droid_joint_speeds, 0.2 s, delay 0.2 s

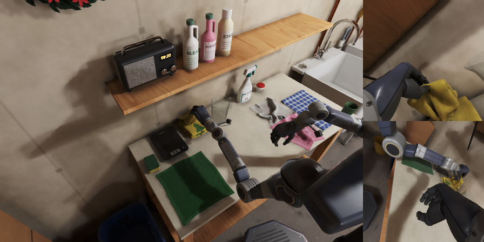R joints 37 62 -76 112 72 -76 -7, 386 -11 152, 0 0 -100, 26 96 0, 26, tips 15 26 124, 21 67 125, 4 67 125, -13 68 122, -28 70 109. L joints 15 32 -10 68 -51 -12 56, 742 320 162, 79 21 -57, -55 -16 -82, 0, tips 15 -40 124, 22 -53 126, 3 -52 126, -12 -47 122, -28 -49 109. Torso joints 615. Base. Camera -140 632 1055, 67 -17 -72, -29 -96 -5

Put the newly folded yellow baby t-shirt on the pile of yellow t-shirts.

[0.00, 0.00, 0.00, 0.00, 0.00, 0.00, 0.00, 0.73, 0.000, 0.000, 0.000, 0.000, 0.000, 0.000, 0.000, 0.000, 0.000, 0.000, 0.000, 0.000, 0.000, 0.000, 0.000, -0.11, -0.22, 0.19, 0.14, -0.02, 0.09, -0.10, 1.00, 0.000, 0.000, 0.000, 0.000, 0.000, 0.000, 0.000, 0.000, 0.000, 0.000, 0.000, 0.000, 0.000, 0.000, 0.000, 0.001, 0.000, 0.000, 0.00]
